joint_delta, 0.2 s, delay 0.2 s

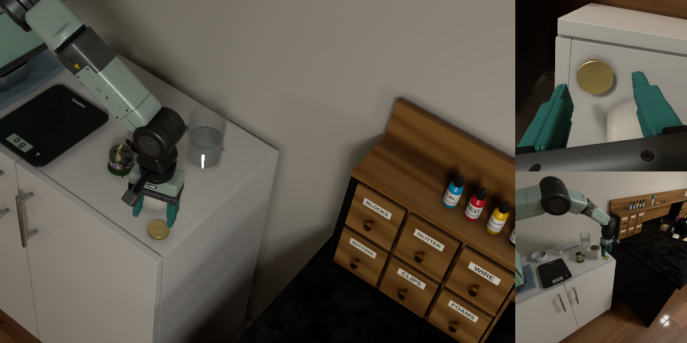R joints 23 74 31 62 -37 54 -98, 614 -117 59, -1 0 -100, -94 -34 1, 60. Camera 1257 -911 1277, -33 61 -72, 80 59 13

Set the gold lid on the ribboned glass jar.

R493521491490495482503500
